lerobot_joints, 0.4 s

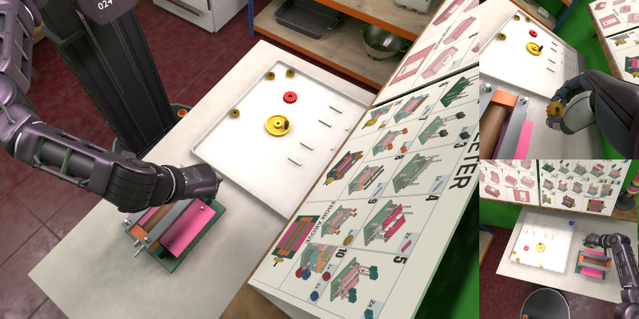R joints 87 43 -94 62 124 -64 -64, 587 -197 183, 0 1 -100, 28 96 1, 19, tips 12 23 104, 20 55 105, 5 55 105, -9 35 47, -18 35 43. Torso joints 674. Base. Camera 842 -328 802, -35 33 -88, 75 67 -4
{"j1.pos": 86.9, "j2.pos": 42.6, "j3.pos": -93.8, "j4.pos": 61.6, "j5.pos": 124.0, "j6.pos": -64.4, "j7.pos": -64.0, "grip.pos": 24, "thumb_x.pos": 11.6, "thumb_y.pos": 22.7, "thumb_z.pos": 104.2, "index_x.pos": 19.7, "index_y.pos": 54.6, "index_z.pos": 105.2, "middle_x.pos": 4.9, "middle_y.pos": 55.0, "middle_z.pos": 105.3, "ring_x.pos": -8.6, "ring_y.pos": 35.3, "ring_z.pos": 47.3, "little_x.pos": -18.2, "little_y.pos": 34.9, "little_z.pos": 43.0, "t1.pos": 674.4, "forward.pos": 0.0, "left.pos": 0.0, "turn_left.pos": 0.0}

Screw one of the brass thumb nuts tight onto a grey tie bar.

{"j1.pos": 87.2, "j2.pos": 42.4, "j3.pos": -94.1, "j4.pos": 61.8, "j5.pos": 123.6, "j6.pos": -64.2, "j7.pos": -63.6, "grip.pos": 6, "thumb_x.pos": 12.7, "thumb_y.pos": 38.8, "thumb_z.pos": 99.3, "index_x.pos": 18.3, "index_y.pos": 45.3, "index_z.pos": 102.4, "middle_x.pos": 4.8, "middle_y.pos": 46.5, "middle_z.pos": 102.3, "ring_x.pos": -8.9, "ring_y.pos": 34.6, "ring_z.pos": 47.8, "little_x.pos": -17.9, "little_y.pos": 34.9, "little_z.pos": 43.2, "t1.pos": 674.4, "forward.pos": 13.8, "left.pos": -31.1, "turn_left.pos": -9.1}
